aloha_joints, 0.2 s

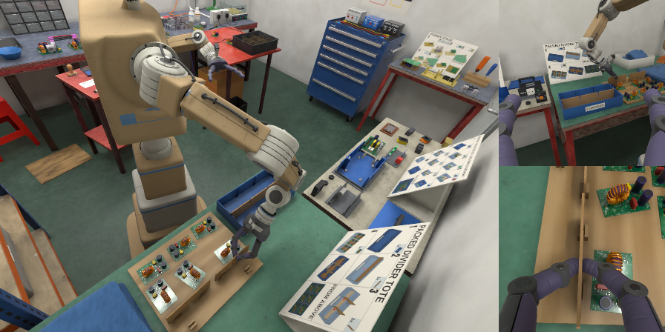R joints 74 53 -130 79 -75 5 8, 137 -538 62, -60 -22 -77, -34 94 0, 0, tips 0 -8 145, 0 5 145. L joints 24 40 -19 102 -65 32 125, 348 106 325, 0 -100 -7, -100 0 -1, 126, tips 0 75 146, 0 -74 147. Torso joints 616. Base. Camera -58 -823 812, 38 59 -71, 89 -43 12
[0.421, 0.691, -0.339, 1.778, -1.139, 0.553, 2.186, 1.00, 0.000, 0.075, 0.146, 0.000, -0.074, 0.147, 1.294, 0.926, -2.274, 1.383, -1.317, 0.093, 0.142, 0.00, 0.000, -0.008, 0.145, 0.000, 0.005, 0.145, 0.616, 0.000, 0.000, 0.000]

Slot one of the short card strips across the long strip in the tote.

[0.421, 0.691, -0.339, 1.779, -1.139, 0.553, 2.186, 1.00, 0.000, 0.075, 0.146, 0.000, -0.074, 0.147, 1.362, 0.976, -2.264, 1.467, -1.378, 0.077, 0.160, 0.00, 0.000, 0.008, 0.136, 0.000, -0.019, 0.131, 0.616, 0.000, 0.000, 0.000]
